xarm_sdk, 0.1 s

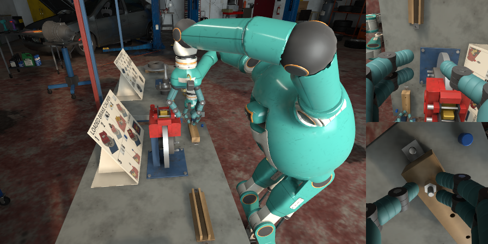R 375 -325 49, 0 1 -100, -87 49 0, 19, tips 0 -18 146, 12 18 146, -12 18 147. L 460 169 363, 1 0 -100, 100 1 1, 30, tips 0 24 145, 12 -23 147, -12 -23 147. Base. Camera 525 795 686, -8 -87 -49, -100 9 -1
right.set_servo_cartesian([375.1, -324.6, 48.9, 179.9, 0.4, -119.6])
right.set_gripper_position(127)
right.move_thumb(0.0, -18.1, 145.5)
right.move_index(11.5, 17.8, 146.4)
right.move_middle(-11.5, 17.8, 146.8)
left.set_servo_cartesian([460.0, 169.2, 363.1, 179.6, 0.2, 90.3])
left.set_gripper_position(200)
left.move_thumb(0.0, 23.9, 145.2)
left.move_index(11.5, -22.8, 146.7)
left.move_middle(-11.5, -22.9, 146.7)
base.move(0.0, 0.0, 0.0)

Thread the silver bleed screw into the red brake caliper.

right.set_servo_cartesian([374.9, -324.7, 47.9, 179.9, 0.4, -119.6])
right.set_gripper_position(63)
right.move_thumb(0.0, -13.2, 145.4)
right.move_index(11.5, 13.8, 146.4)
right.move_middle(-11.5, 11.8, 146.8)
left.set_servo_cartesian([460.2, 169.1, 362.9, 179.7, 0.1, 90.3])
left.set_gripper_position(201)
left.move_thumb(0.0, 24.0, 145.1)
left.move_index(11.5, -23.3, 146.6)
left.move_middle(-11.5, -23.4, 146.7)
